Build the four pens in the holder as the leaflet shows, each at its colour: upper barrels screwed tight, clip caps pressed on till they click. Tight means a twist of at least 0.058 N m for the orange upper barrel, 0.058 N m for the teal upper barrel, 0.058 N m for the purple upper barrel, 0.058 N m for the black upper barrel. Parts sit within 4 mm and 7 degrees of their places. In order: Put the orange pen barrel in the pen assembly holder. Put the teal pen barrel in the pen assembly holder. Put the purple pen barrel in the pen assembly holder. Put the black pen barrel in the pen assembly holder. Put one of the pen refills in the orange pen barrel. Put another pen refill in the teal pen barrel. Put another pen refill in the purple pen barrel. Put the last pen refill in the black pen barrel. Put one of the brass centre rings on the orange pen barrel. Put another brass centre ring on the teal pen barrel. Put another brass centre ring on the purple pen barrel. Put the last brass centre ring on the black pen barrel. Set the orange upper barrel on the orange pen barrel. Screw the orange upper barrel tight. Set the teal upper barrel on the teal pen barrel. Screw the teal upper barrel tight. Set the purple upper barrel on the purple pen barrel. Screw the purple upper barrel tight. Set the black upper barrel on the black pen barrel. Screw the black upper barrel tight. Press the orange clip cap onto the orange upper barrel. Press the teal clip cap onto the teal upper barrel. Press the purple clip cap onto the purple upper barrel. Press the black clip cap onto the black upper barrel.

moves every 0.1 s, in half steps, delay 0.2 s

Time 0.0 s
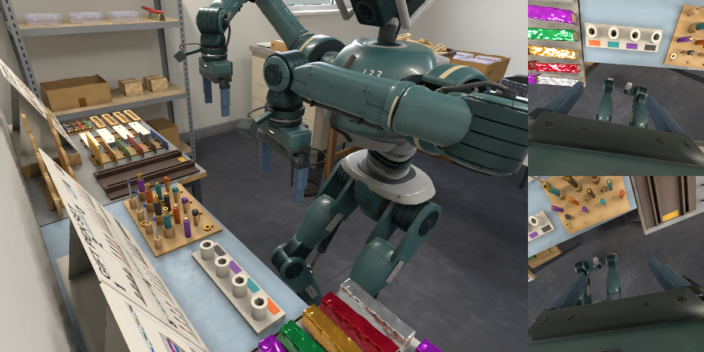C531 R473582474500600501451499587110e496507543 L512592392500600500451500587110e570542343

hold
R500496500 L500496500
R500482500e500482500 L500482500e500482500
R500466500e500464500 L500466500e500464500
R500454500e500456500 L500454500e500456500
R500448500e502456500 L500448500e500454500
R500450500e502456500 L500450500e500454500
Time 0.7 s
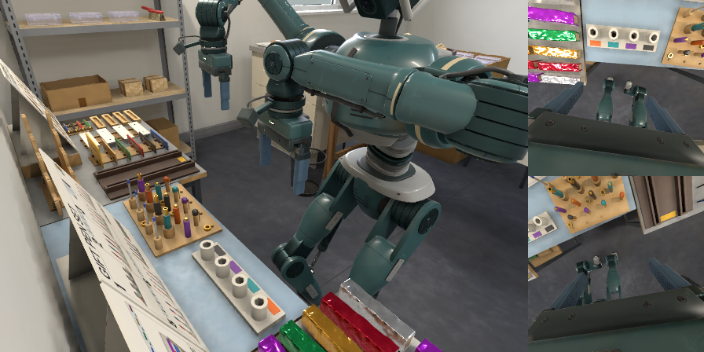C531 R473575474500600501451499587110e496500543 L512585392500600500451500587110e570535343

R500456500e500458500 L500456500e500456500
R500460500e500460500 L500460500e500460500
R500462500e500460500 L500462500e500462500
R500472500e496462499 L500472500e500464498
R500486500e496474497 L500486500e500478498
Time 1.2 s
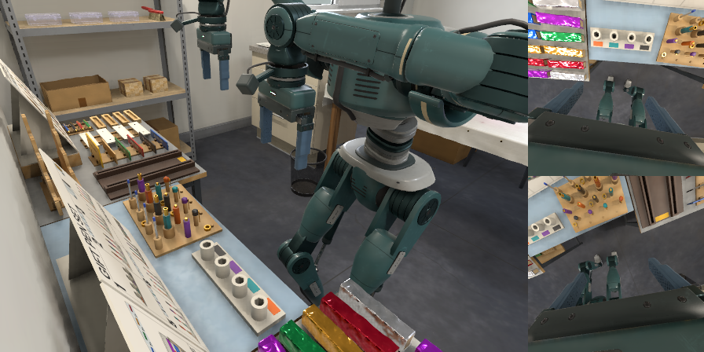C531 R473563474500600501451499587110e497489543 L512572392500600500451500587110e570524344

hold
hold
hold
hold
hold
B501502507
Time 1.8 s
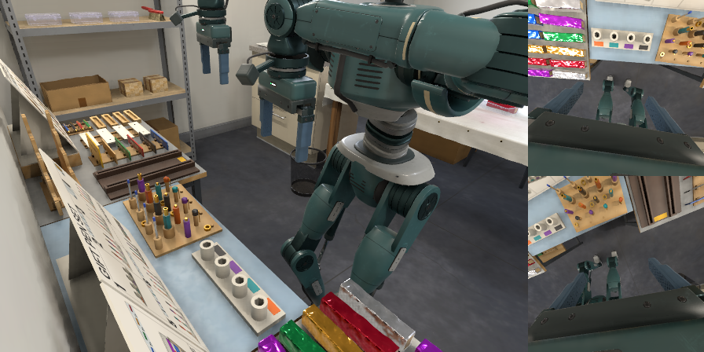C531 R473561474500600501451499587110e496485542 L512571392500600500451500587110e570521343

B504505522
B506508538
B508511551
B510514561
B511515567
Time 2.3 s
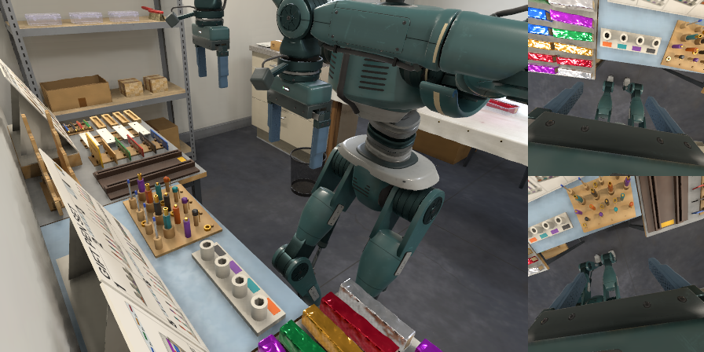C531 R472561459500600501443500582110e489485529 L520571381500600500443500582110e582521339

B511515569
B511515566
B510513559
B507511548
B505508535
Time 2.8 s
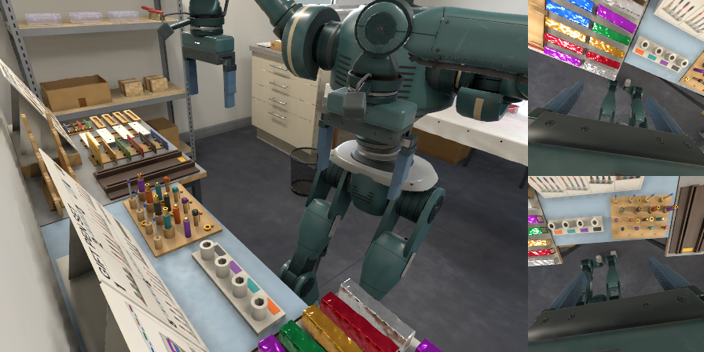C531 R478561422500600501424499565110e476485494 L543571358500600500424500565110e614521333

B503504519
hold
hold
hold
hold
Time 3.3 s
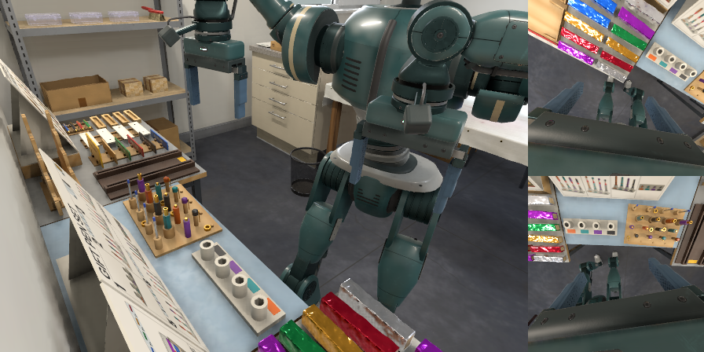C531 R481561413500600501420499560110e474485484 L550571354500600500420500560110e623521333

hold
hold
hold
hold
R491498503500502502500
R478494509498506502500
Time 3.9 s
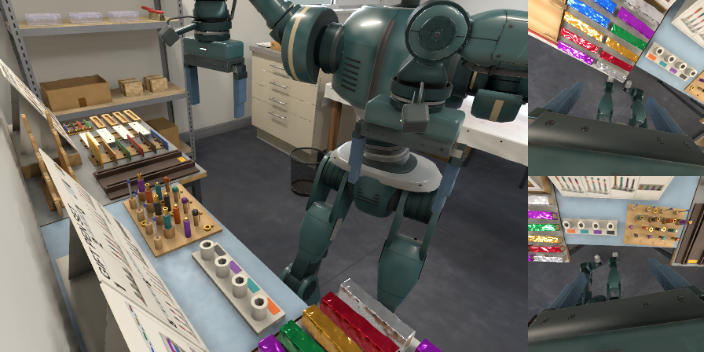C531 R481561413500600501420499560110e474485484 L550570354500600500420500560110e623521333

R465490514495508503500
R454488521495512505500e505502533
R442486529495516507500e510502540
R431486537493518507500e508508550
R425486546493520507500e505516558
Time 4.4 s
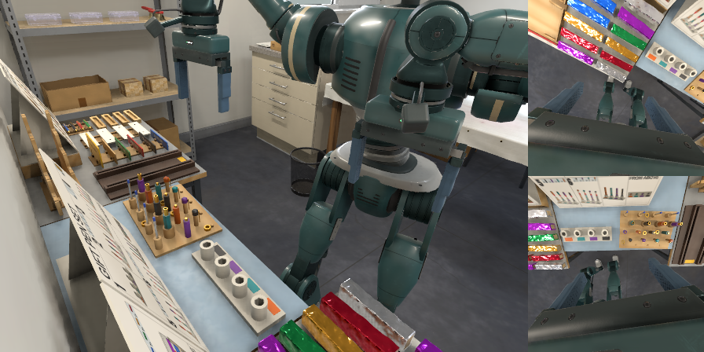C531 R470558417496600497426499567110e475487492 L550571354500600500420500560110e623521333

R419490558493522507500e506522562
R418494565493524507500e507528566
R421502570493524505500e505536566
R424512577491524503500e503544565
R430526580492522501500e504552563
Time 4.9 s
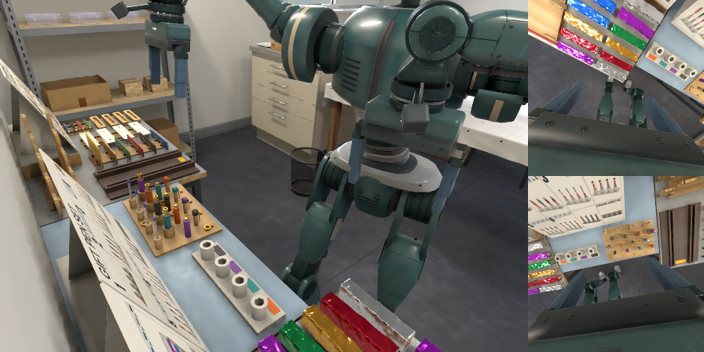C531 R449556432489599491442501581110e476494509 L550570354500600500420500560110e623521333

R437538577494520497500e499560555
R446548568497518495500e494566546
R458560558497516493500e492570537
R467570549499512492500e487576528
R474576534501506492500e485574518
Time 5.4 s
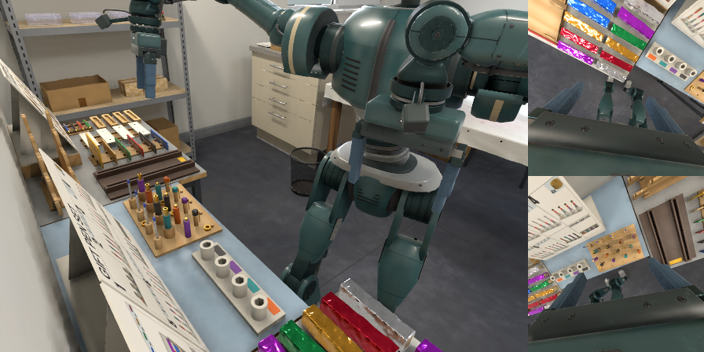C531 R432567452491599486458509590110e475511524 L550571354500600500420500560110e623521333

R483578517501500492500e483570507
R491578507503498492500e480570499
R495576495503494492500e476568488
R497570483505492495500e475558482
R500562476507490495500e474548473
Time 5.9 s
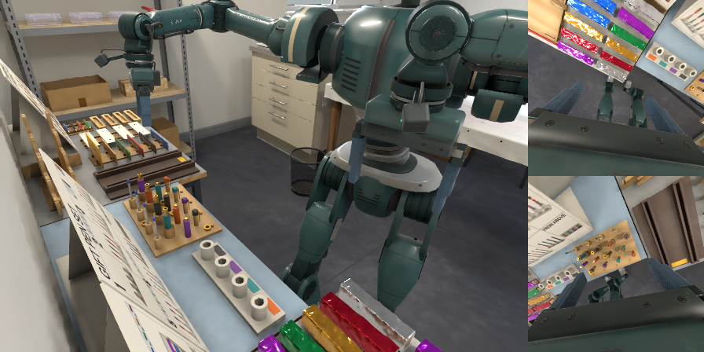C531 R428588456499599487459511590110e470531525 L550570354500600500420500560110e623521333

R502552474509488497500
R503546472508486499500
R501538472508486501500e479526468 Le500500502
R500530474508488501500e481518468
R498522473508488503500e482512473
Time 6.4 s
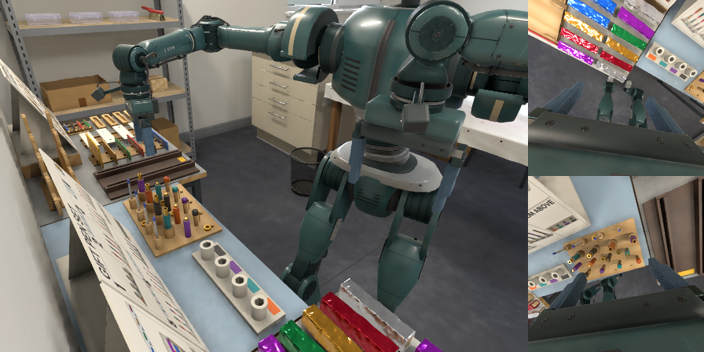C531 R428602449503600494449506586110e464542517 L550570354500600500420500560110e623521333

R499520480506490503500e486510475
R499512484504492503500e491506482
R500506490504494503500
R499504494
hold
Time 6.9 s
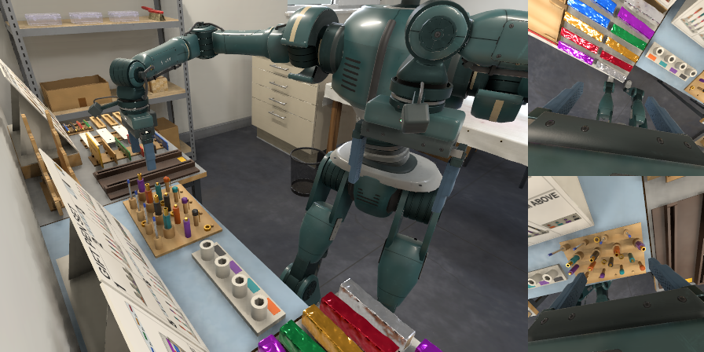C531 R428607444500600499442501581110e460544511 L550570354500600500420500560110e623521333

R500500500
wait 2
R500514502502500500460 L502500498
R497530504502502500460 L507500497
R497548504502502500460 L511500496
R500556502500500500460 L515500496
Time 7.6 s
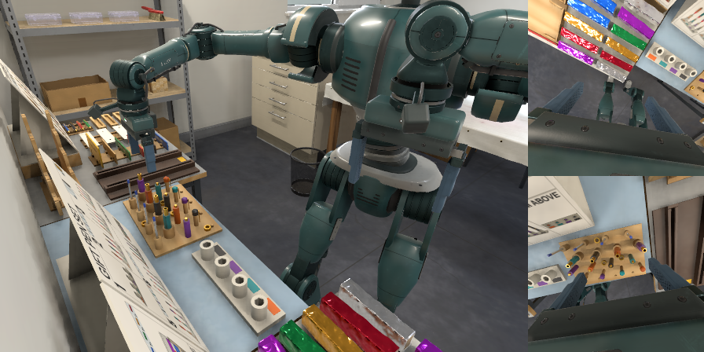C531 R428609444500600501442500581104e460545510 L551570353500600500420500560110e623521333

R502552500500500500460 L521500495
R500536500500500500460 L524500492
R498518502500500500460 L526500490
R500506500500500500467 L528500490
L528500490
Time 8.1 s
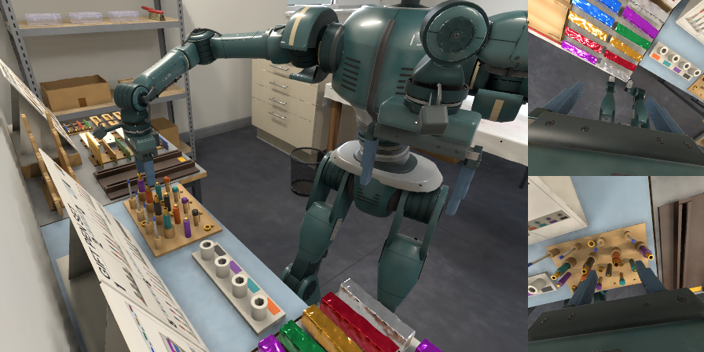C531 R427621444500600501442499582059e460547509 L556570352500600500420500560110e629522333

R500500500 L528500490
L526500492
R500500500 L523500494
L521500493
L517500493
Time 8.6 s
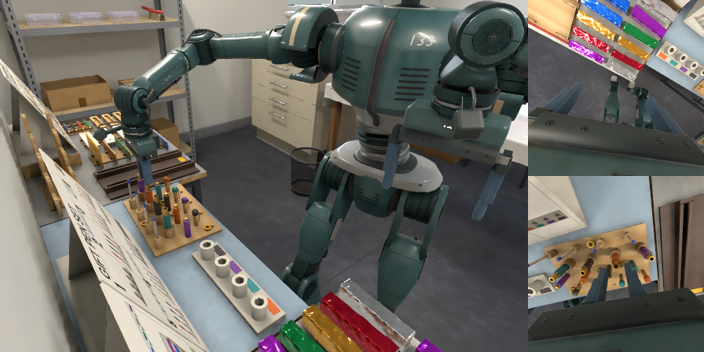C531 R427621444500600501442499582030e460547509 L563571350500600500420500560110e637524334

L513500496
L509500497
hold
hold
hold
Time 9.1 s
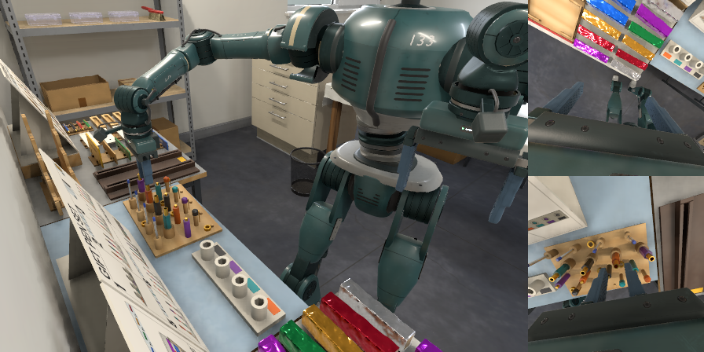C531 R427621444500600501442499582030e460547509 L567571348500600500420500560110e641524334

R498518500
R498538500
R498550502
R498552502498502500500
R500542500
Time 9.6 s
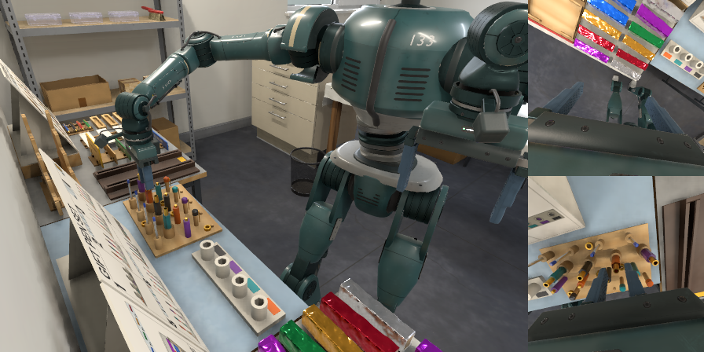C531 R427628444500600501442499582030e459550507 L567571348500600500420500560110e641524334

R502524500
R500508500
hold
hold
R500500500500500502470
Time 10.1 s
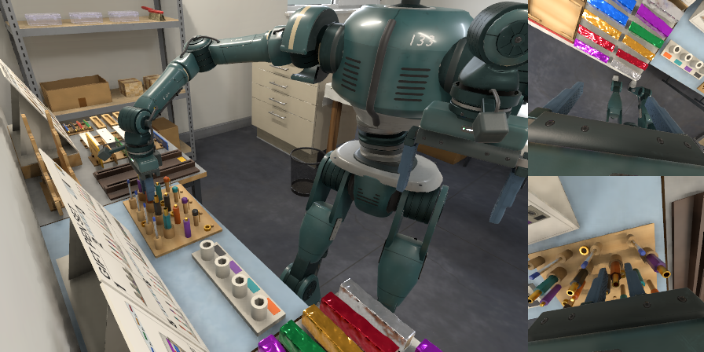C531 R427634444500600500443500582030e459551506 L567571348500600500420500560110e641524334

hold
hold
hold
hold
hold
hold
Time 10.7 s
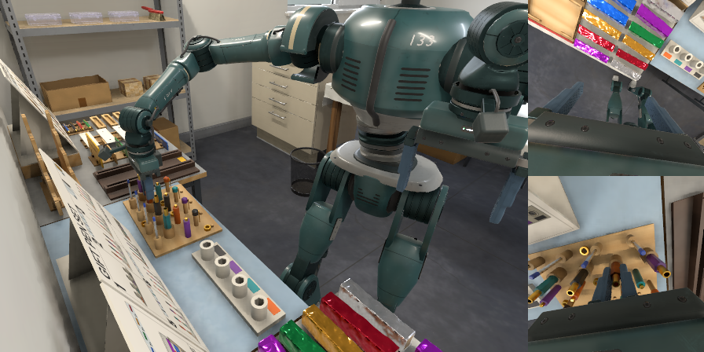C531 R427634444500600500443500582015e459551506 L567571348500600500420500560110e641524334

hold
R500478500
R500452500
R505424495
R512410486500498498500
R530412464
R548432445
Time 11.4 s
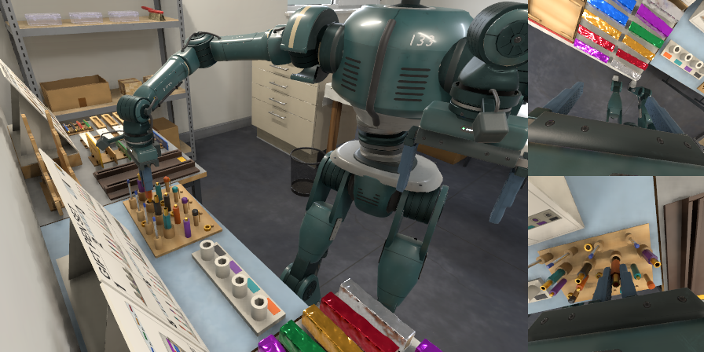C531 R428622444499600500443500582015e460547509 L567571348500600500420500560110e641524334

R560456429e484500463
R568476422500498500500
R570492418
R572502419
R572506419500498500500
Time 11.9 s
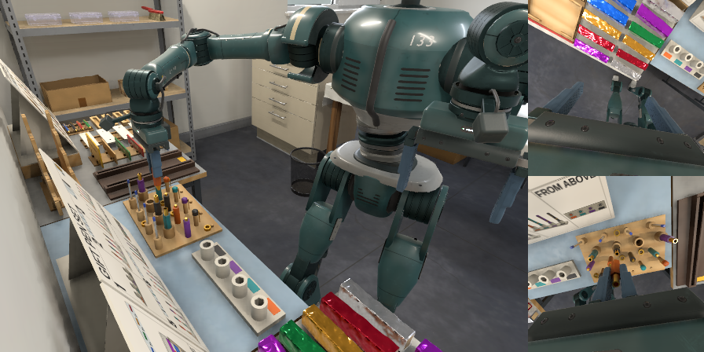C531 R443608427500600500442500581015e456549498 L567571348500600500420500560110e641524334

R570506420
R570508418
R570508418
R572508419500498500500
R570506420
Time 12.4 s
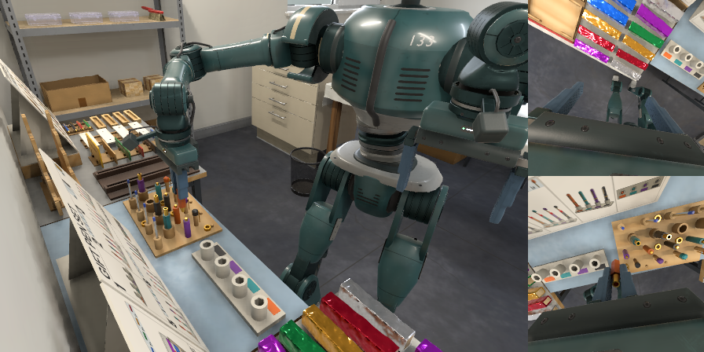C531 R463610405500600501441499581015e454555476 L567570348500600500420500560110e641524334

R570506418
R570508418498498500500
R572508419
R572508419
R568512422
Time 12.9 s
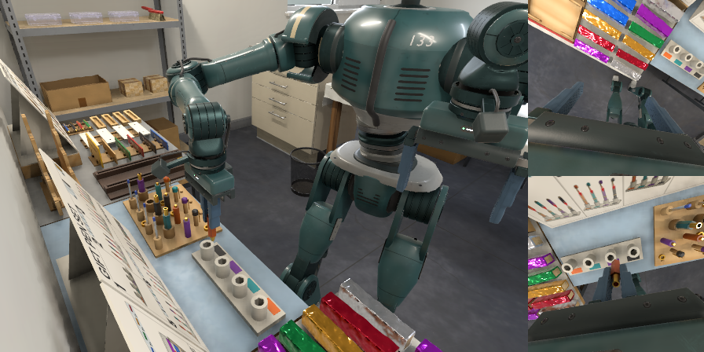C531 R482612383500600501440499580015e460560451 L567571348500600500420500560110e641524334

R565514426500498500500
R558516435
R545520447
R530524464
R517522481
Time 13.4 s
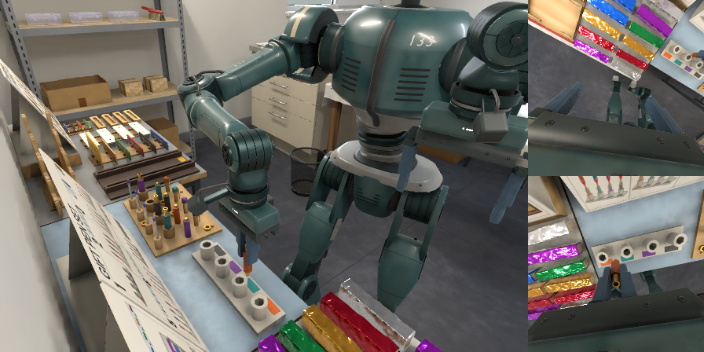C531 R500616363500600501439499579015e472562430 L567571348500600500420500560110e641524334

R507516493
R502510498
R500504500
hold
hold
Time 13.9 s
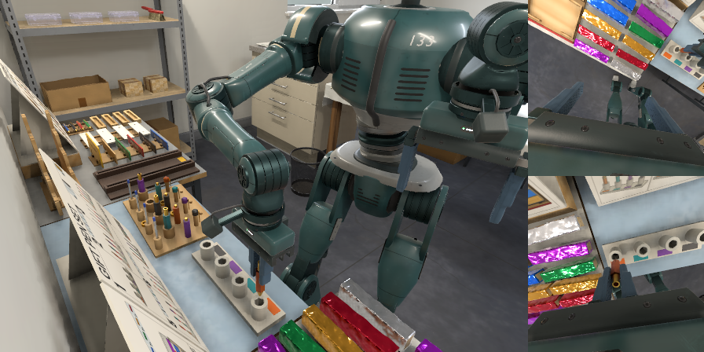C531 R503620359500600501439499579015e475564428 L567571348500600500420500560110e641524334

R500514500498500500500
R500528498
R498536498
R498536498498500502500
R500538500
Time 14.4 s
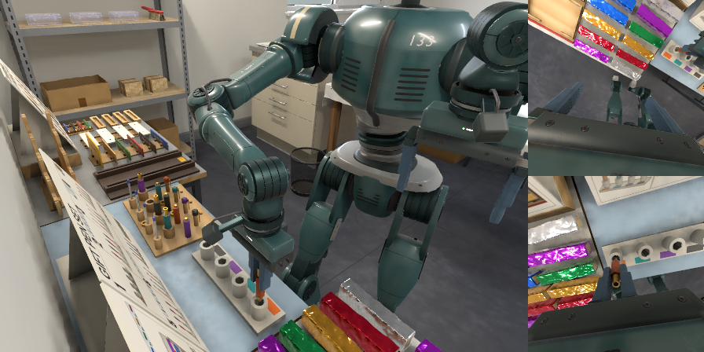C531 R503625359500600500439500579015e476566428 L567571348500600500420500560110e641524334

R500536500
R500532500
R500536500
hold
R500500500
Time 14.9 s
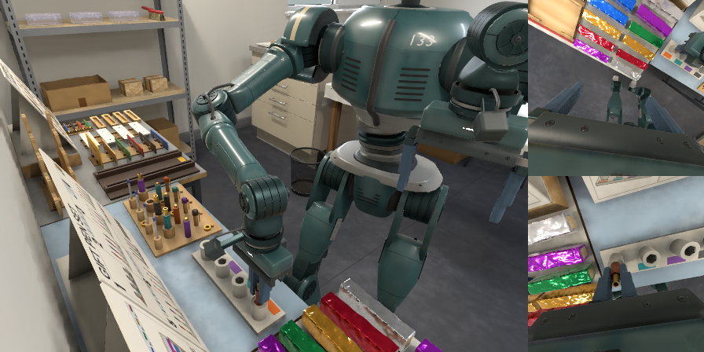C531 R503633359499600499439500579015e477569429 L567571348500600500420500560110e641524334

hold
hold
R500500500500500500514
R500500500500500500511
hold
hold
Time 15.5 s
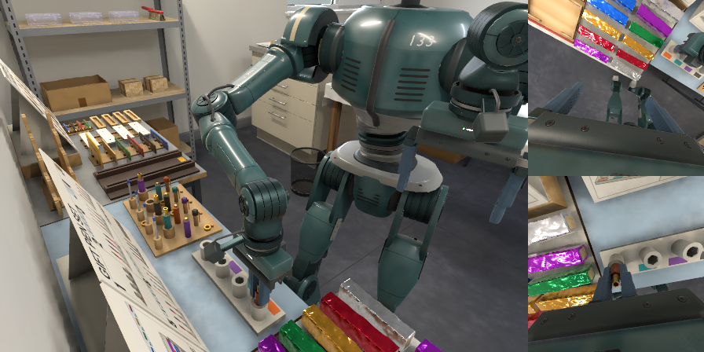C531 R503633359499600499439500579022e477569429 L567571348500600500420500560110e641524334

hold
hold
R500478500
R500452500500500500504
R495424503
R488410514
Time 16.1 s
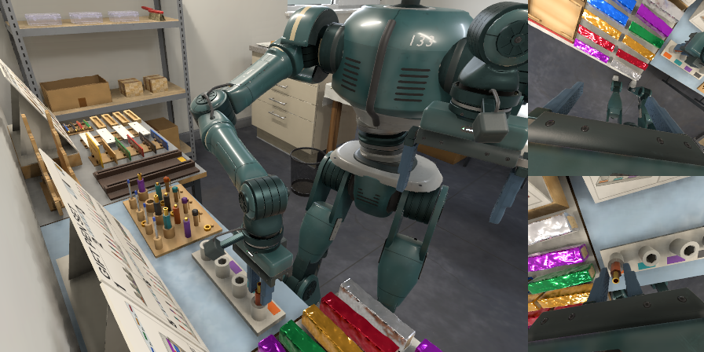C531 R503628359499600499439500579026e476567429 L567571348500600500420500560110e641524334

R463424538
R441454561502502498500
R429476575
R424490579
R424500579500502500500
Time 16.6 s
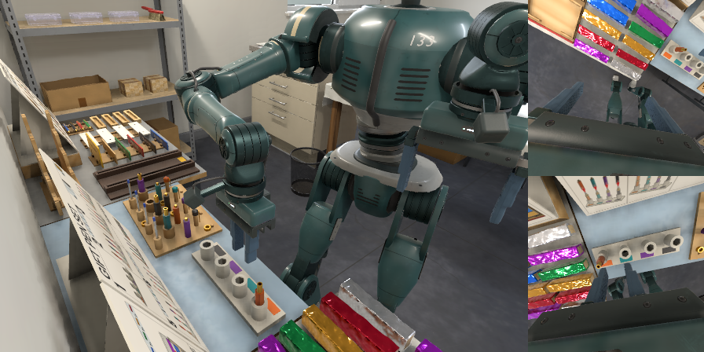C531 R491612371499600499440500580030e464559441 L567571348500600500420500560110e641524334

R424504579
R426506579502502498500
R424506579
R424506579502502500500
R424508579
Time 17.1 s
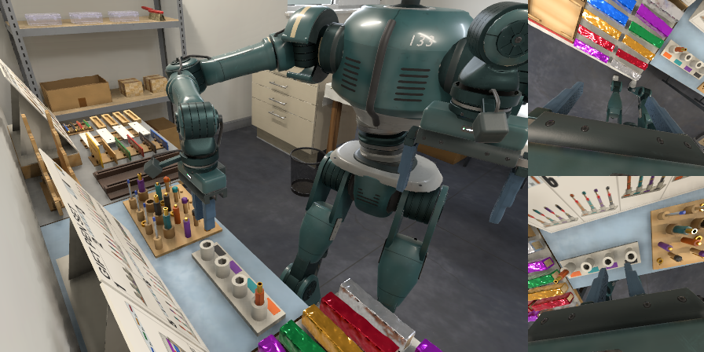C531 R471612392500600499441501581030e455557466 L567571348500600500420500560110e641524334

R426510577500502500500
R429512573
R439516565502502500500
R451520551502502500500
R466524535
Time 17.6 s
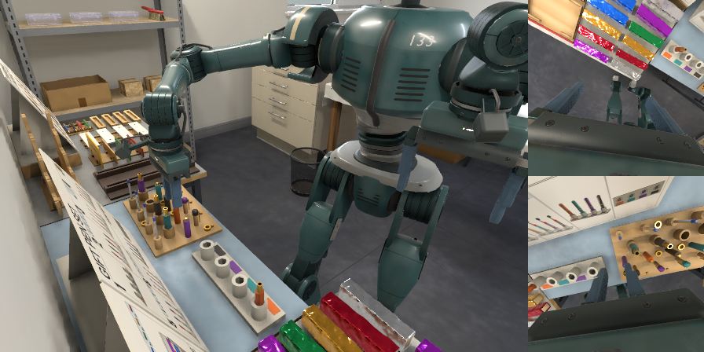C531 R451615412500600500442500582030e454554487 L567570348500600500420500560110e641524334

R483522519
R492516509
R498510502
hold
hold
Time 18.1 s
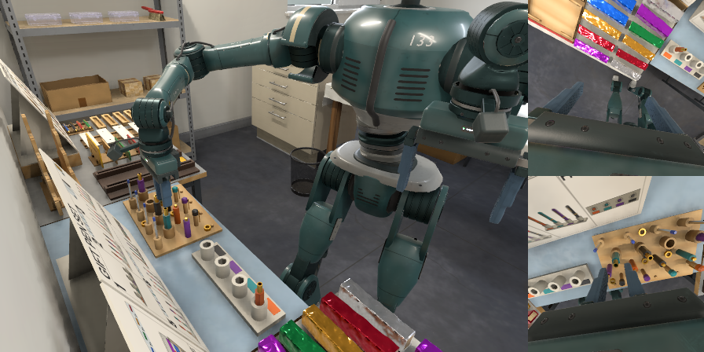C531 R446620418500600500443500582030e455554491 L567571348500600500420500560110e641524334

hold
R500518500
R500540500
R500554500
R500558500
R500544500
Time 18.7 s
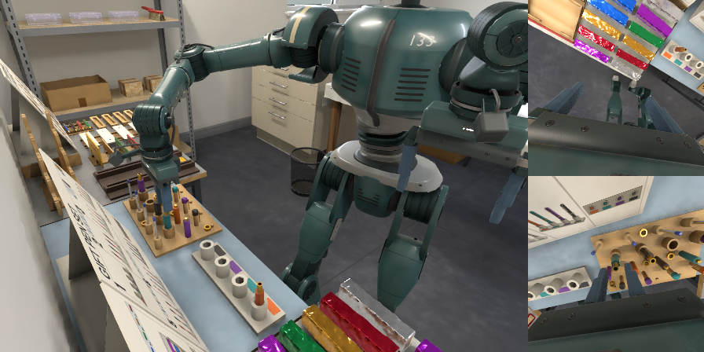C531 R446626417500600500443500582030e455556490 L567571348500600500420500560110e641524334

R500526500
R498510500
hold
hold
R500500500500500500470
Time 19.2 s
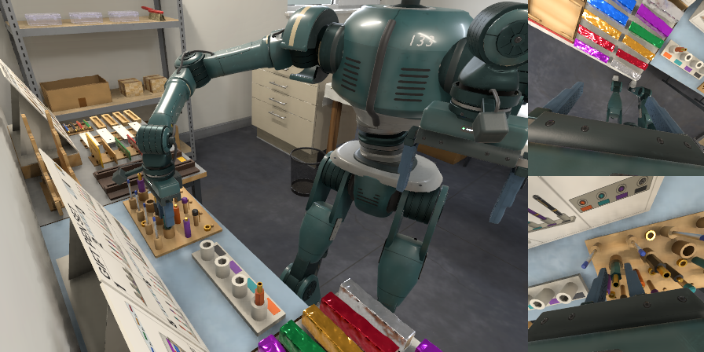C531 R446634417500600500443500582030e456559488 L567571348500600500420500560110e641524334

hold
hold
hold
hold
hold
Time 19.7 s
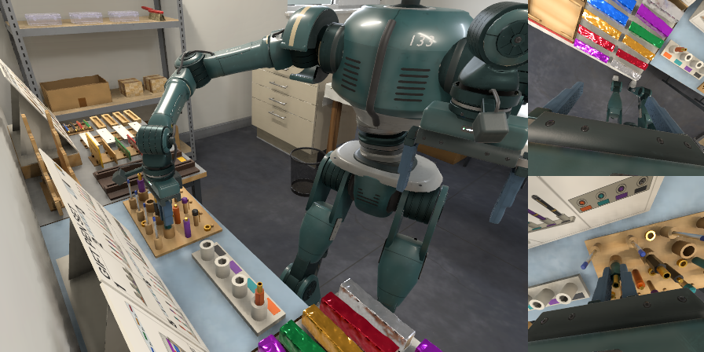C531 R446634417500600500443500582015e456559488 L567571348500600500420500560110e641524334

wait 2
R500480500
R502456498
R510434491
R522426479
R541436460500498500500
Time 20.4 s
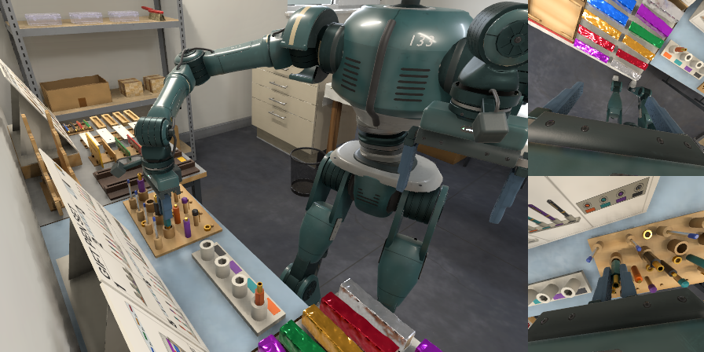C531 R447626417500600500443500582015e455556489 L567571348500600500420500560110e641524334

R559458441
R570476431500498500500
R571488429500498500500
R571494429500498500500
R572496431
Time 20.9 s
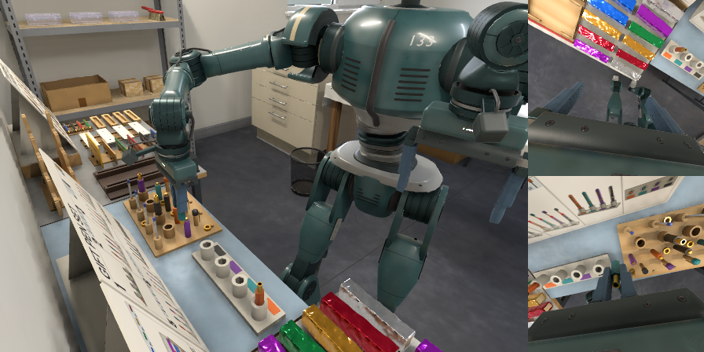C531 R462615401499600500441500581015e454557476 L567571348500600500420500560110e641524334

R572498431500498500500
R571500429498496500500
R570504431
R565506436500498500500
R556510446
